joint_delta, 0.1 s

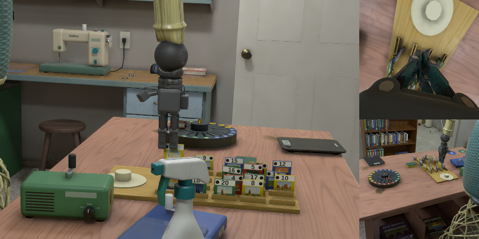R joints 131 25 -12 122 -55 -8 -125, 542 -429 890, 1 0 -100, 45 89 1, 2. Torso joints 761. Base. Camera -16 -1784 1271, 39 90 -21, 92 -39 4

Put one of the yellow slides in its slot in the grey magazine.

R519473550496541453577498 B500500500
